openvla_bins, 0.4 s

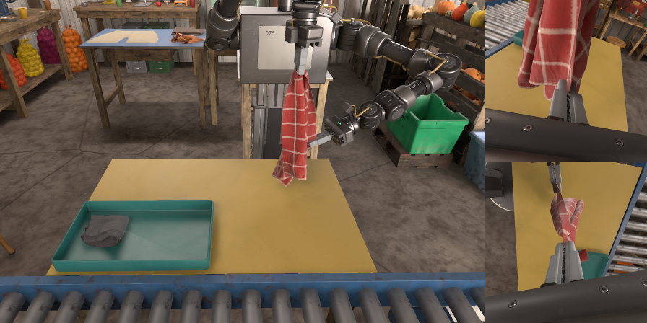R 156 -253 920, -1 83 55, 39 51 -77, 2. L 226 -62 1095, -91 42 -2, -26 -53 81, 2. Base. Camera 1572, 1 -84 -55

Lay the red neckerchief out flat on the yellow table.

99 143 115 117 143 137 4 151 122 96 119 157 80 0 128 128 128
